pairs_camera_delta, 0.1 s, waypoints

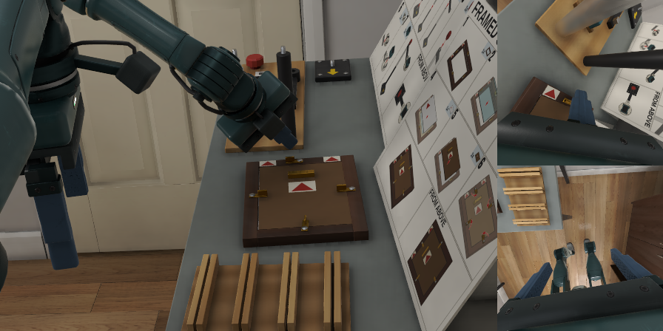R -157 44 718, 9 88 47, 11 46 -88, 110. L 61 -41 1273, 51 40 76, 69 -72 -8, 0. Base. Camera 1415, -9 -88 -47

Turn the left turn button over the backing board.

R: position x=+0 y=+0 z=+0 | L: position x=+1 y=+10 z=+3 rotation rx=+0.0 ry=+0.3 rz=+0.4 | base forward=+0 left=+0 turn_left=+0.0
